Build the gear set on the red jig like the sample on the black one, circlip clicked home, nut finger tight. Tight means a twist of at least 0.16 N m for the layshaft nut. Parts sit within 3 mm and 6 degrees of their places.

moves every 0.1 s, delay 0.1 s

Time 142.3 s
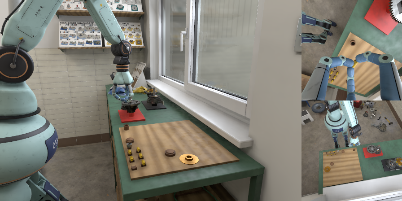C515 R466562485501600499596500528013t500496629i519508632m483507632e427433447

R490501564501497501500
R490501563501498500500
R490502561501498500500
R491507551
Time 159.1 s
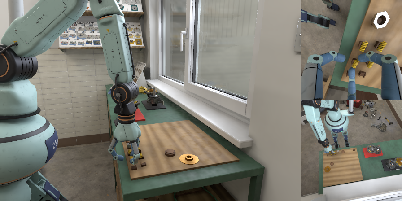C515 R479597407500600500600500508032t500475633i521512633m479512633e457450412

Rt500504500i495497500m505497500
Ri499500500m501500500
Rt500504500
Rt500504500i500501499m500501499
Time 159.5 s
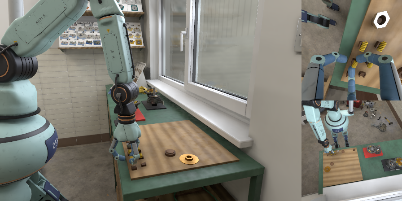C515 R479597407500600500600500508025t500480633i518510634m481510633e457450412

Rt500504500
Rt500504499
Rt500504500
R500497500t500504500
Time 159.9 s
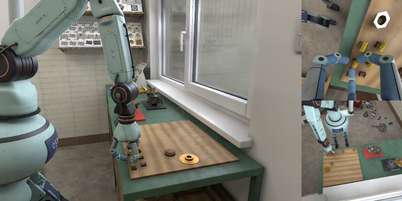C515 R479597407500600500600500508023t500485632i519511633m481511633e457450412

R500491500t500503500
R500480501t500504500
R499469503500501500500t500504500
R499456511500506500500t500504500
